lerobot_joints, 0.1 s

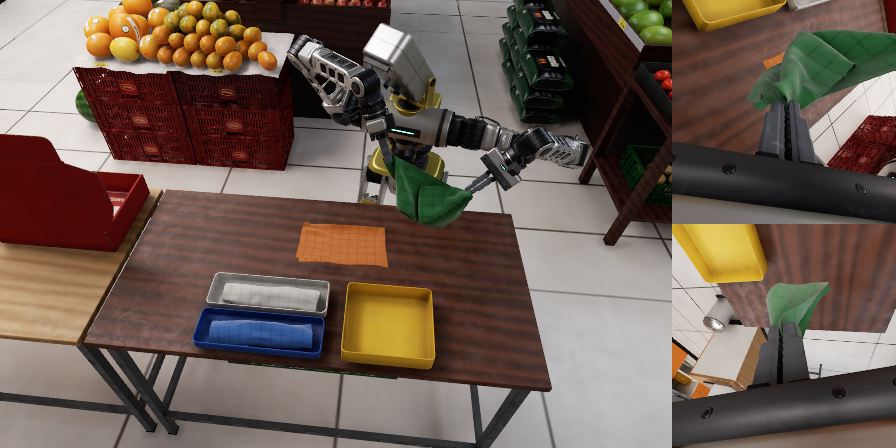R joints 153 20 -117 91 -30 66 -50, 394 17 391, 21 42 -88, -92 -22 -32, 2. L joints 120 83 -85 114 -51 80 21, 366 253 322, 30 -63 -72, -42 -76 50, 3. Torso joints 338. Base. Camera 1373 213 1159, -65 -23 -72, -34 94 0
{"right_j1.pos": 153.1, "right_j2.pos": 19.8, "right_j3.pos": -117.0, "right_j4.pos": 90.6, "right_j5.pos": -29.6, "right_j6.pos": 65.5, "right_j7.pos": -50.0, "right_grip.pos": 2, "left_j1.pos": 120.4, "left_j2.pos": 83.3, "left_j3.pos": -84.7, "left_j4.pos": 114.5, "left_j5.pos": -50.8, "left_j6.pos": 80.1, "left_j7.pos": 21.1, "left_grip.pos": 3, "t1.pos": 338.0, "forward.pos": 0.0, "left.pos": 0.0, "turn_left.pos": 0.0}

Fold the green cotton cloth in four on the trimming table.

{"right_j1.pos": 154.0, "right_j2.pos": 19.0, "right_j3.pos": -113.6, "right_j4.pos": 87.3, "right_j5.pos": -33.5, "right_j6.pos": 70.6, "right_j7.pos": -47.5, "right_grip.pos": 0, "left_j1.pos": 118.0, "left_j2.pos": 84.6, "left_j3.pos": -85.6, "left_j4.pos": 116.7, "left_j5.pos": -48.7, "left_j6.pos": 74.7, "left_j7.pos": 11.6, "left_grip.pos": 1, "t1.pos": 338.1, "forward.pos": 0.0, "left.pos": 0.0, "turn_left.pos": 0.0}
